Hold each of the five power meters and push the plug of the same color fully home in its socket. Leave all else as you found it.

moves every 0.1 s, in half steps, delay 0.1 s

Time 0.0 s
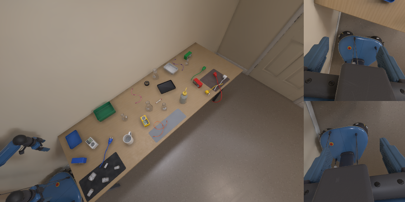C561 R282770217500600500571500430094e234736158 L241773301500600500571500430094e180728251

hold
R512492508501500499500 L510488502501502499500
R530480518506498497500 L522470507505504493500
R554468529510498496500 L539452510507506490500
R575456540513496493500 L552436512510510488500
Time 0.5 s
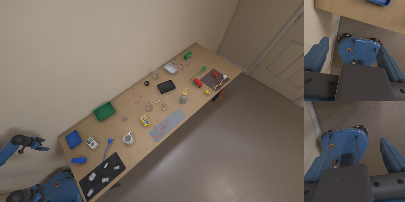C561 R289766220502600504572502431094e238735162 L246767302504600503570499428094e183726252

R586448543513496491500 L560426515512512484500
R587446542513496491500 L560426515512512484500
R585444539513496491500 L560424515511510485500
R583442538515496489500 L560422515511510485500
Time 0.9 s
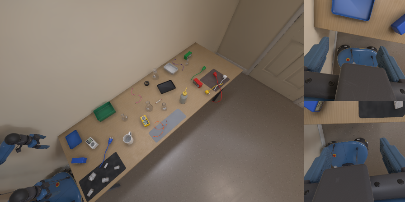C561 R308755230508599514574504433094e250731172 L259750305516598511563498422094e190722255

R583440535513496488500 L560422515512512484500
R586438532513496488500 L560424513513512485500
R586436529513498488500 L560424513513510485500
R585436528510498488500 L560424515512510484500
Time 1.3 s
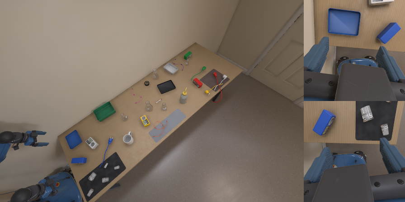C561 R327741237516596524577504436094e263724179 L273733308529594518556499417094e198716258

R580438525509496486500 L556428514511510485500
R570442520509496489500 L552432512511510485500
R557452515507498490500 L542444510509508489500
R542462510506500492500 L531458507506506492500
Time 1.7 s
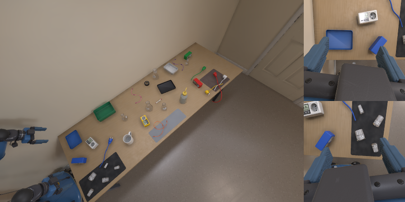C561 R343729241523592530578501438094e274716184 L284719311540589522550500413094e204710261

R524476505503500494500 L517476504505504493500
R510490502 L506490500
R500498500
hold
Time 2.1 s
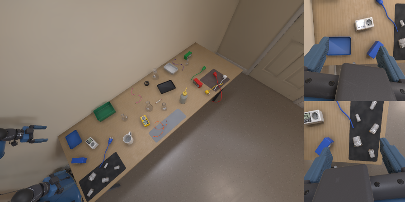C561 R346726242525592532578500438094e276715184 L287716311543587523548500412094e206709261

hold
hold
R497502500 L492504488492492500500
R494504500500498500500 L483510475482482498500
R492508500499498499500 L473514465475474496500
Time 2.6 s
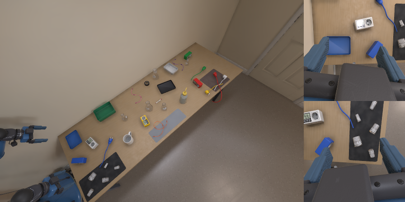C561 R346726242525591532578500438094e276715184 L286716310542588521552496415094e205710261

R490508501499498499500 L469518458468468494500
R489508500497496500500 L468518453465466494500
R489508500497496500500 L468518453465466494500
R490510501499496499500 L468520453465464494500
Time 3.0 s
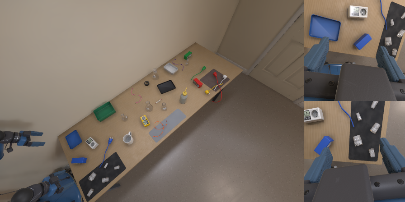C561 R344728242525592531580499440094e274716184 L279720300542590510570475433094e199715258

R492510500499498499500 L470518452463464496500
R492508500497498500500 L471516453463466496500
R490508501497496500500 L469518455465466494500
R490508501 L469518455465466494500
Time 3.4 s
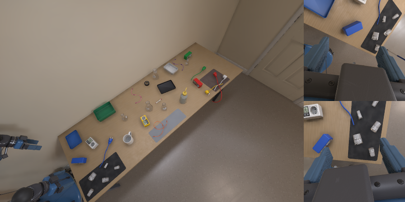C561 R342730242525592530581497442094e272717184 L272724290544590497583458464094e192721255

R489508500499498499500 L471516453465466494500
R489508500497496497500 L471516453465464494500
R490510501496496498500 L471518453465464494500
R490510501497498500500 L469516455464466493500
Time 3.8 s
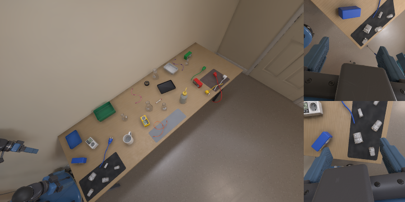C561 R340733242525592529583495444094e270719183 L265728280551585487586449500094e183727249

R490510501497498500500 L469516455464466493500
R492508500497496500500 L471516456465466494500
R489508500 L472516455465466494500
R489508500499498499500 L472516455465466494500
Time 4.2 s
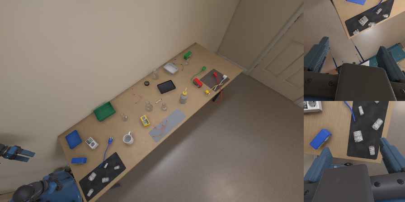C561 R338735242524593527584494446094e269720183 L259732270559578479579450536094e171733242

R490508501499496499500 L471516456465464494500
R492508500497496500500 L471514456465464494500
R490510498497498500500 L471514456465466494500
R490510501499498499500 L472516458465466494500
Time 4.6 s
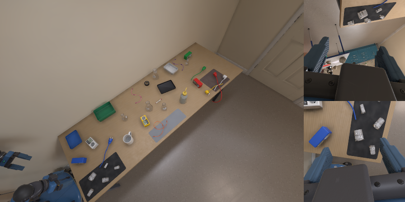C561 R336737243524593526585493448094e267721183 L252735261568569477563461568094e157736231

R490508501499496499500 L471516459465466494500
R490508501497496500500 L471516459465466494500
R489510500 L471514459466466493500
R492510500499498499500 L473514462469468493500
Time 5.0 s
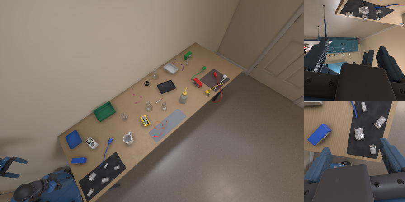C561 R333739243524594526586492450094e265722182 L246739252577560479540481590094e140735218

R492506500499498499500 L477512466472472496500
R494504500497498500500 L483510475478478496500
R497504500 L487508482483484496500
hold
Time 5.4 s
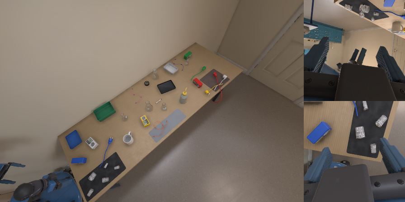C561 R332740243524594525587490452094e264722182 L241741245583554483521498598094e129732211

L499500499
R500500500 L500500500500500500500
hold
hold
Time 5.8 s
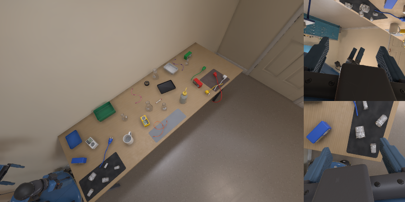C561 R332741243524594524587490452094e264723182 L241742245583553484519500598094e128732211

B503498503
B509493508
B516488513
B522485518
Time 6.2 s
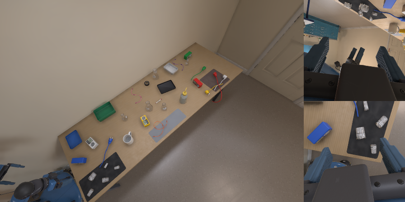C561 R333740246524594525588490453094e268723185 L242741246584553485517500598094e132732210

B527482522
B531478525
B534476527
B536476529
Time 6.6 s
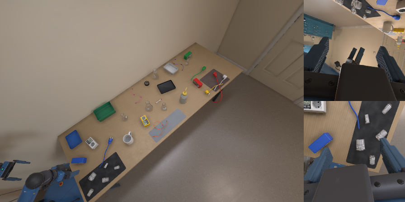C561 R343741260522594526591490459094e283723195 L252742254584553491510500599094e145732210

B535476529
B534477529
B532478527
B529481524
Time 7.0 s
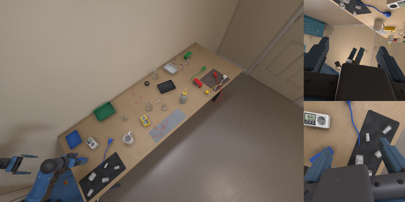C561 R353741278519594528594490467094e299723208 L263742264585553499502500600094e160732212

B524484519
B518487515
B511491510
B505496505
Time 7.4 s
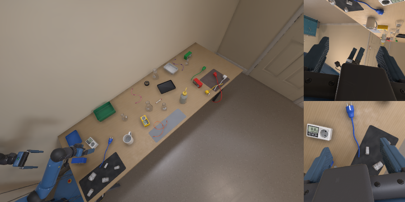C561 R359741291518594529596491473094e307723216 L270742272584553503496501600094e168732213

hold
hold
R497498500
hold
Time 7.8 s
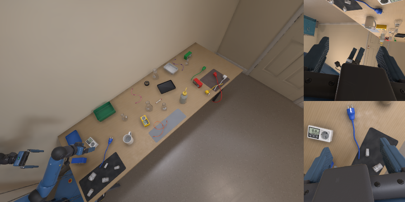C561 R358740291518594529596490473094e307723216 L270741272585553504496500600094e168732213

hold
hold
hold
hold
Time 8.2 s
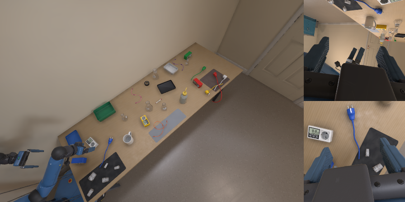C561 R359741291518594529596490473094e307723216 L270742272585553503496500600094e168732213

hold
hold
R500506500e500506500 L500506500e500506500
R501518501e500518500 L500518500e500518500
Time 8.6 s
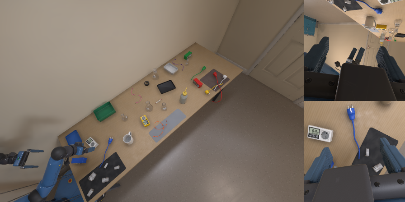C561 R359741291518594529596490473094e307723216 L270742272585553504496500600094e168732213

R500534500e500532500 L500532500e500532500
R500544500e499542499 L500544500e500540500
R500552500e497546497 L500554500e499542499
R500548500e499544499 L500548500e499542499
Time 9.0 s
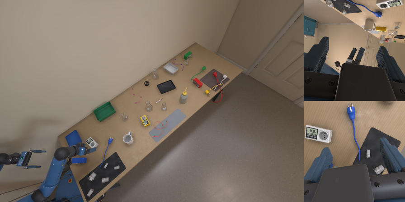C561 R359749291518594529596490473094e307731216 L270750272585553503496500600094e168740212

R499542499e499542499 L500542500e500542500
R500538500e500542500 L500540500e500540500
R500540500e500540500 L500540500e500540500
R500538500e500540500 L500538500e500540500
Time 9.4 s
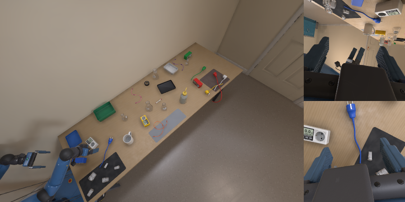C561 R359759291518594529596490473094e307741216 L270760272585553503496500600094e168749212

R500538500e500540500 L500538500e500540500
R500538500e500540500 L500538500e500540500
R500536500e501540501 L500534500e501540501
R499524499e503536503 L500524500e503540503
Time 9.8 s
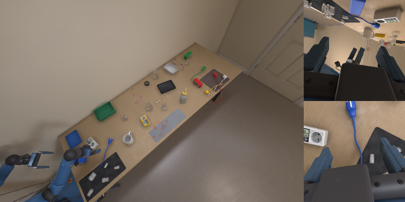C561 R359768291518594529596490473094e307749216 L270769272585553503496500600094e168758212

hold
R500500500
L499500499
hold
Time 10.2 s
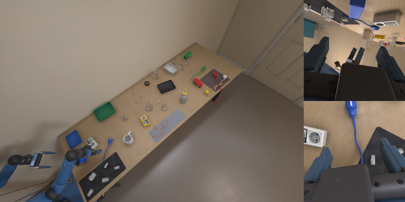C561 R359770291518594529596490473094e307752216 L270771272585553504496500600094e168761213

hold
R505518509499500501500 L517512501500500503500
R512536522498500504500 L537524502500500508500
R518552535498500507500 L554536502500500511500
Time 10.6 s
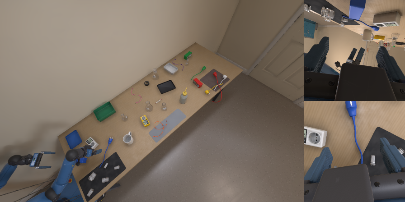C561 R359772293517594529596491473094e308751217 L272773272584555503496500600094e170762216

R522564542497498508500 L565544503499500514500
R524568543495498507500 L569548502499500517500
R522566542497500506500 L568548503499500517500
R518562540498500507500 L562544503499500514500
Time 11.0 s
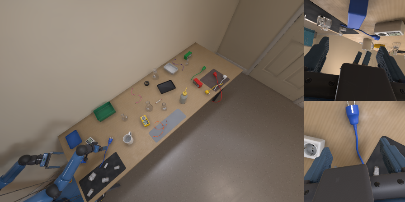C561 R364786302511596526597496474094e313745224 L287782272577564503496500600094e179765228

R515554535498500507500 L554538500500500511500
R513542526 L543528499500500508500
R509528519500498503500 L530520500500500506500
R504514510 L514510501
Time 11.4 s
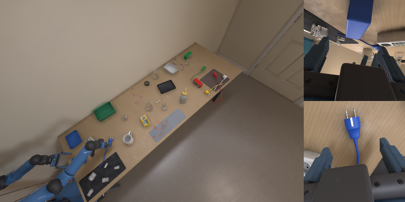C561 R368798309507597525597500474094e317738230 L298790272571570503496500600094e188765233

R503502503 L503502500500500503500
hold
L499498499500500500500
hold
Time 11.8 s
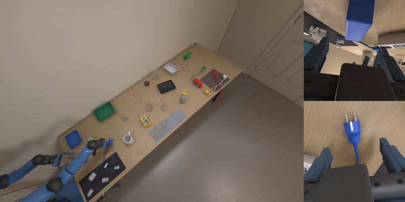C561 R368799310506597525597500475094e318738230 L299791272570571503496500600094e188765234

hold
R499512499500502500460 L503514500500500500481
R499524499500502500460 L506530500
R500536500500500500460 L508542500
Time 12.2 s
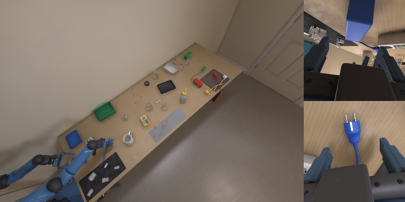C561 R368801309506597525597500474094e318738230 L299793272570571503495500600094e188765234

R501542501501500499500 L510550502
R501542504501500499461 L510552502
R501538504 L508546500
R501526504 L507532499
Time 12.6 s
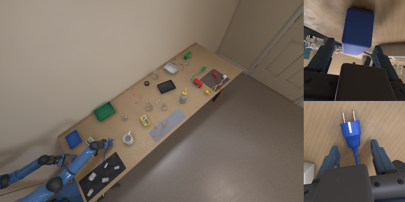C561 R369809310507597525597500474047e319735232 L302804273570571503496500600075e189765234

R500516503 L504520499
R500506503
L499502499
hold
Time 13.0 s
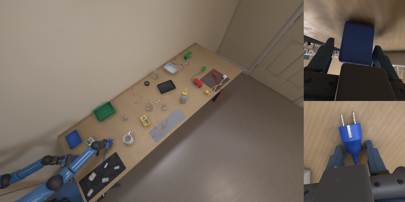C561 R369813311507597525597500474044e320733234 L302808272571571503496500600075e190765234

L500500500
R500500497500500500460 L500500500501500499460
R500500497500500500460 L500500500501500499460
R500500500500500500460 L500500500500500500460
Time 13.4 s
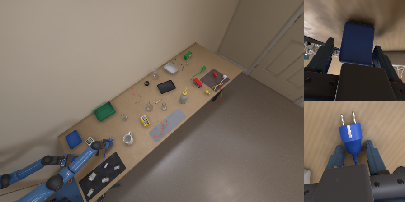C561 R369813310507596525597500474044e320734233 L302808272571570503495500600075e189765234

L500498500500500500460
R500500500500500500462 L500498500500500500460
L500500500500500500490
L500500500500500500490
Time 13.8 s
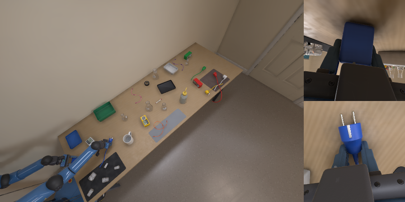C561 R369813311507596525597500474027e320733233 L302808272571571503496500600049e189765234

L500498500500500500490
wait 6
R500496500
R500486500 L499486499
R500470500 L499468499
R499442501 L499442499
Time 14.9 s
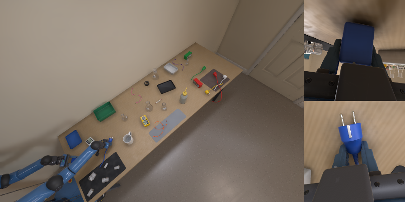C561 R369810311507597525597500474027e319735233 L302805272571571503496500600049e189765234

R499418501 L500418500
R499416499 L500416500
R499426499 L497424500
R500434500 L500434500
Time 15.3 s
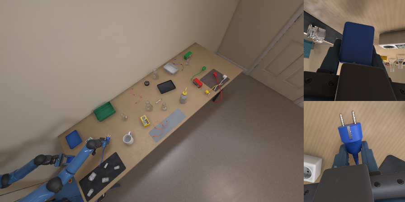C561 R369793310507596526597500474027e318737231 L302788272571571503495500600049e191765235

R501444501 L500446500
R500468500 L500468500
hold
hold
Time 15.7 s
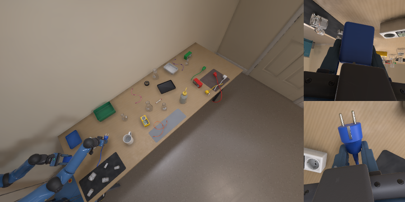C561 R369785310507597525597500474027e318737231 L302780273571571503495500600049e193765236

hold
hold
R489484488504502507500 L509498510500506497500
R476468473506504516500 L520498525502512493500
R461460457512506525500 L529498538503516489500
